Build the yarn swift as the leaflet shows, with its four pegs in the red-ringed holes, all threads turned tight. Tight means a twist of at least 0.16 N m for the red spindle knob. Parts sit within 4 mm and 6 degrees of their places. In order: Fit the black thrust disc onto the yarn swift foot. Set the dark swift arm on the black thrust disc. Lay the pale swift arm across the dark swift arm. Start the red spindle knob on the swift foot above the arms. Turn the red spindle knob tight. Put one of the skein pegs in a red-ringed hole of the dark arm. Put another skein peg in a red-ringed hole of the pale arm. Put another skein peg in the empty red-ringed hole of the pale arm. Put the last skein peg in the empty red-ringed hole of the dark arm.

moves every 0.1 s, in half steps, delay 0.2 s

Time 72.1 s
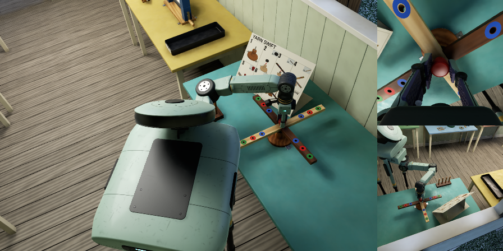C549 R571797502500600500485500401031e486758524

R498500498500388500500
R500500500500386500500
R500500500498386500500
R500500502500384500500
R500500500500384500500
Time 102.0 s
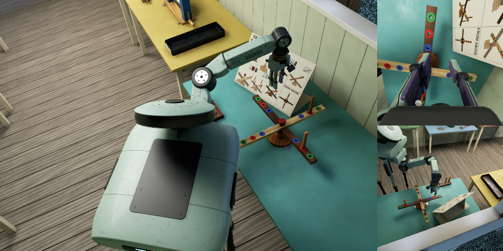C549 R563764537501600501582499557036e480731515

R397522542
R397522542
R397524542
R398524540
R398524540
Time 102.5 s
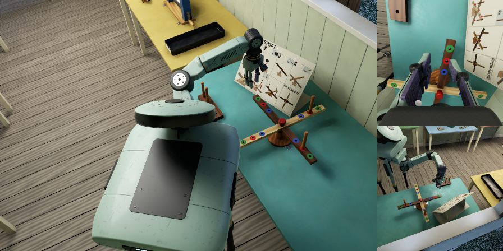C549 R536769548501600500582499557036e455735516

R398524540
R400524538
R400526540e433516480
R397528542
R398528540
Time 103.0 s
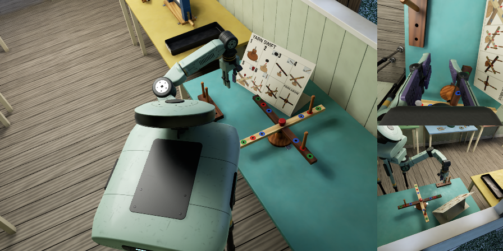C549 R509776559501600500582499557036e436740513

R402530539
R411530535
R429530528
R449526520
R475514511
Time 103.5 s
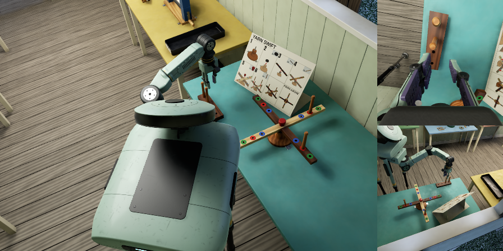C549 R485784568500600500582500557036e422746508

R491506504
hold
hold
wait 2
R502528500
R502556500
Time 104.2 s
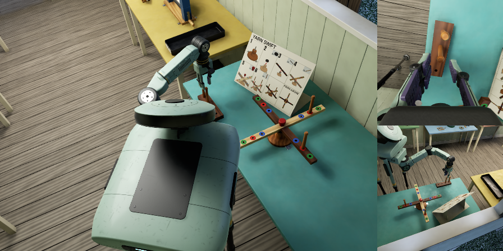C549 R482786570500600500582500557036e421748507

R500578500
R500580500
R500566500
R500550500
R500526500
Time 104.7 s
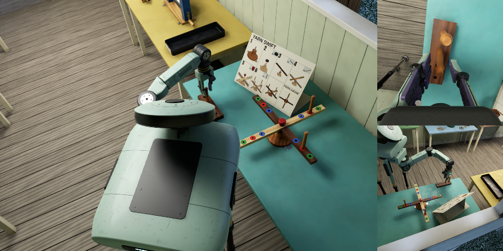C549 R482802570500600500582500557036e418756508

hold
hold
R500498500500500500464
R500500500
hold
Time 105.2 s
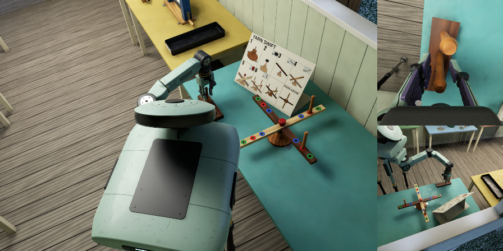C549 R482806570500600500582500557035e417758508

hold
hold
hold
hold
hold
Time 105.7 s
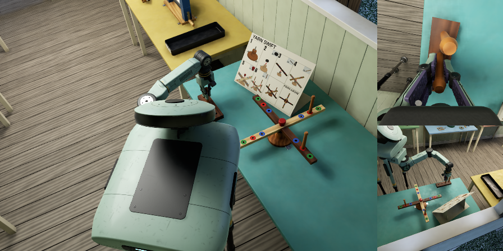C549 R482806570500600500582500557013e417758508

hold
hold
R500474500
R500448498
R507426487
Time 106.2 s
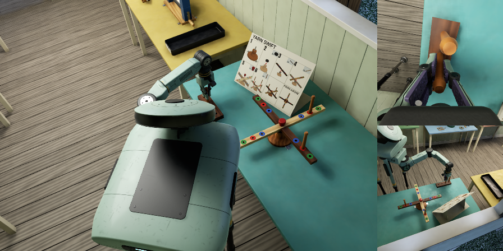C549 R482805570500600500582500557012e417757508

R518420473
R533424452
R545438432
R552456419
R555466411
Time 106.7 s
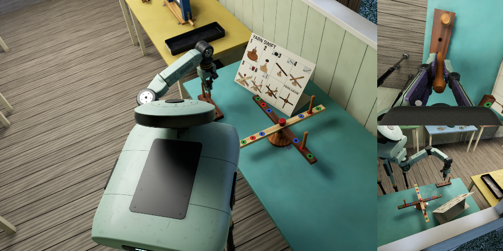C549 R489786560500600501582500557012e419747506

R558476406
R560482406
R560486406
R558488408
R560492406e523470499
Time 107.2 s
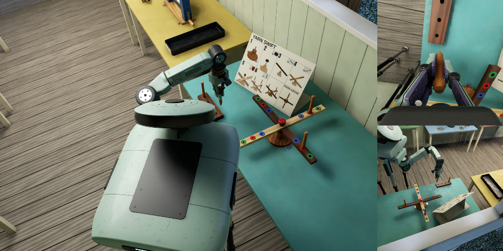C549 R503779536499600501582500557012e422740504

R560494408e532486513
R560494406e540500525
R560496406e544494524
R560498406e554494526
R560498406e563500532
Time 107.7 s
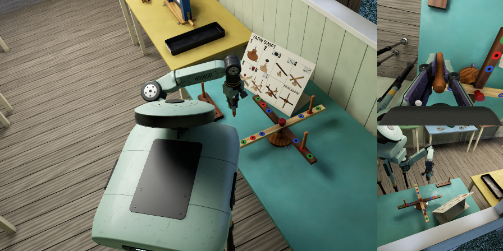C549 R519777511499600501582500557012e431735507

R560502406e572508537
R559506412e577506534
R547510430e563502523
R531512451e545508518
R515510477e524512513
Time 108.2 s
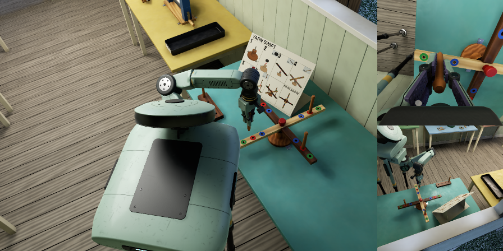C549 R533778489499600501582500557012e449735515

R506504493
hold
hold
R500502500
R500508500
R500512500
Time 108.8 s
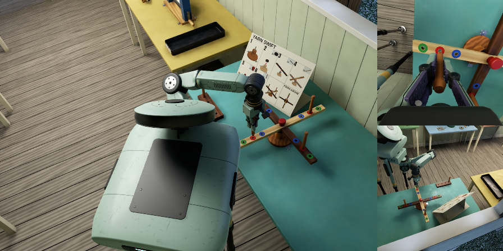C549 R535780486500600500582500557012e452736516

R500512500
R500512500
R500512500
R500512500
R500512500
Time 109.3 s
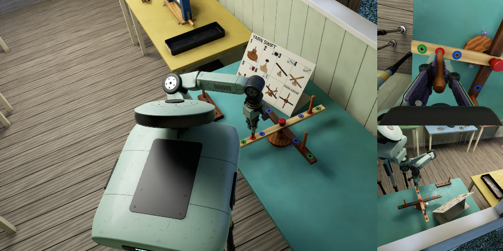C549 R535783486500600500582500557012e452738517

R500510500
R500510500
R500512500
R500512500
R500512500
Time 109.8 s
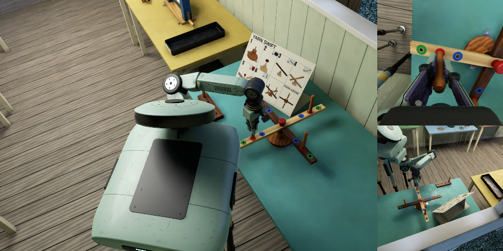C549 R535786486500600500582500557012e452739517

R500512500
hold
hold
R500500500
hold
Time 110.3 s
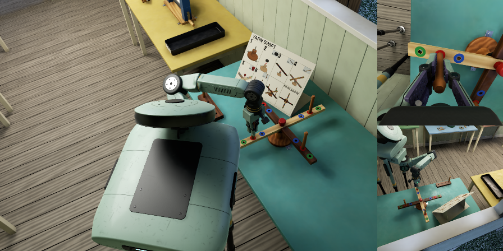C549 R535788486500600500582500557012e452740518

hold
R500500500500500500520
hold
hold
hold
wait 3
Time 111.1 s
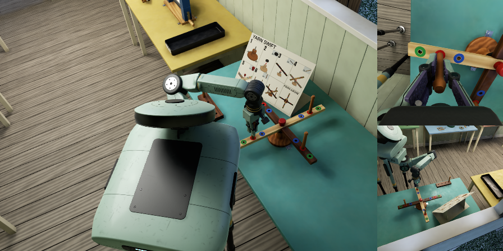C549 R535788486500600500582500557015e452740518

hold
hold
hold
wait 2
R500474500
R500446500500500500504
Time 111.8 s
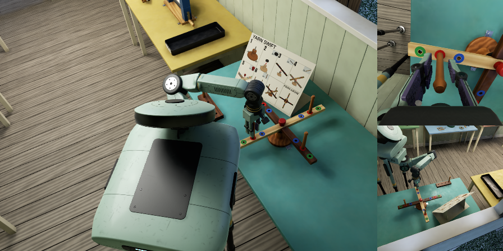C549 R535788486500600500582500557032e452740518

R500424500
R497416504
R491428514
R481446531
R466468556
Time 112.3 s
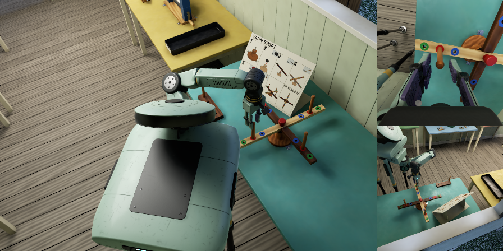C549 R534770487500600500582500557036e452733515

R451484580
R442498592
R441506596e435526488
R441512596e435510476
R441514596e441510478
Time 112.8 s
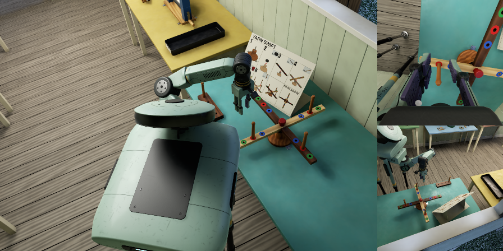C549 R522766507500600499582500557036e439740514

R442518594e448502475
R442520594e455506478
R442520592e464512484
R444522594e468500479
R443522596e475500483
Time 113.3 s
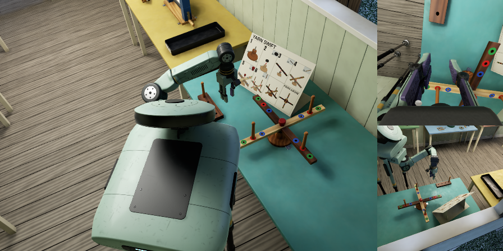C549 R507770531500600499582500557036e426743509

R444520593e485512495
R444524593
R444526593
R444526594e500506502
R444526593e504492499
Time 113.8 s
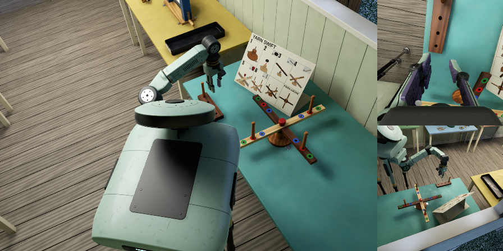C549 R492776556500600499582500557036e422746508

R444528591e509500506
R450528584e513512515
R461530568
R474526548502500500500
R487516524
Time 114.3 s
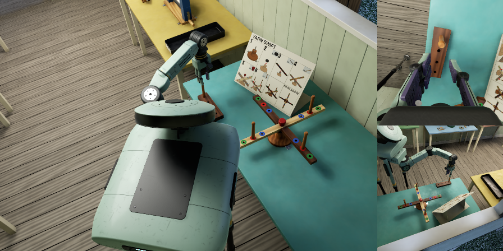C549 R478783578500600499582500557036e425748510

hold
hold
hold
hold
R502528500
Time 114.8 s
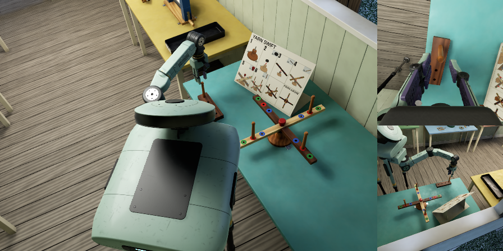C549 R477786581500600500582500557036e425749511

R504558501
R502580500
R500582500
R500568500
R500546500
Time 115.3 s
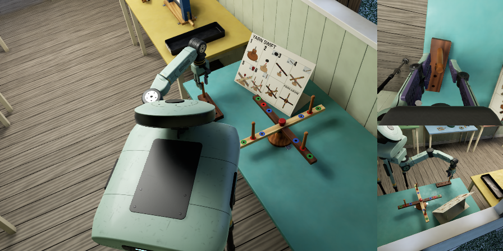C549 R477800581500600500582500557036e422756511

R500524500
hold
hold
R500500500500500500464
hold
hold
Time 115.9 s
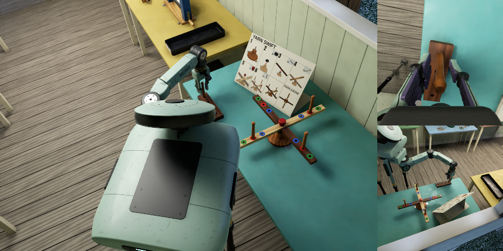C549 R477806581500600500582500557036e421759511

hold
hold
hold
hold
hold
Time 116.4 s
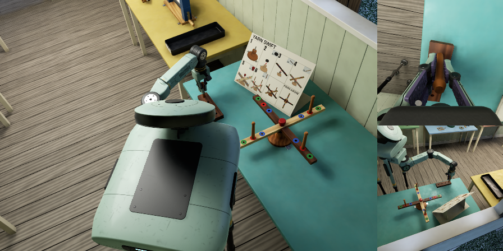C549 R477806581500600500582500557013e421759511

hold
hold
hold
hold
R500474500
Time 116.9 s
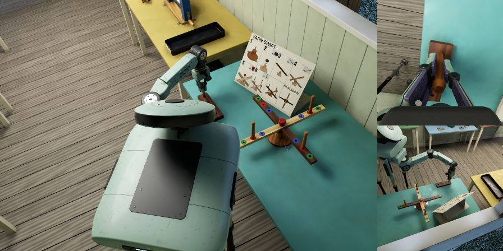C549 R477806581500600500582500557012e421759511

R502448498
R514422493
R528414485
R551422472
R574438460
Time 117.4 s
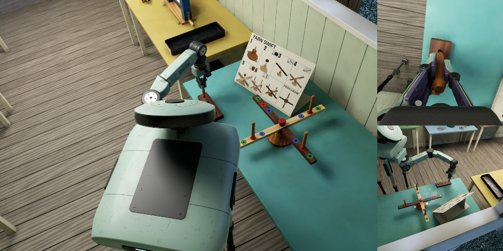C549 R479795580500600500582500557012e424752511

R589456453
R594466452
R597476449
R597480447
R599486447
